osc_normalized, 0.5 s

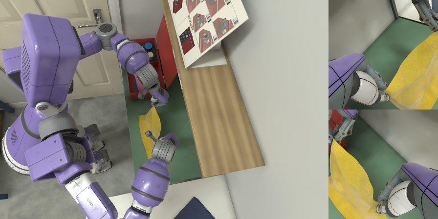R 409 -260 212, -30 16 -94, 95 17 -27, 0, tips 14 41 125, 21 52 126, 3 51 127, -13 47 121. L 462 -79 212, -27 9 -96, -78 57 27, 0, tips 15 -44 124, 22 -51 126, 6 -48 125, -13 -47 121. Base. Camera 259 -389 1113, 24 28 -93, 89 -43 11

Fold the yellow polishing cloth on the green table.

[0.257, -0.072, -0.180, 0.028, -0.168, -0.010, 1.00, 0.000, 0.000, 0.000, 0.000, 0.000, 0.000, 0.000, 0.000, 0.000, 0.000, 0.000, 0.000, 0.259, -0.076, -0.181, -0.111, -0.141, -0.002, 1.00, 0.000, 0.000, 0.000, 0.000, 0.000, 0.000, 0.000, 0.000, 0.000, 0.000, 0.000, 0.000, 0.000, 0.000, 0.000]
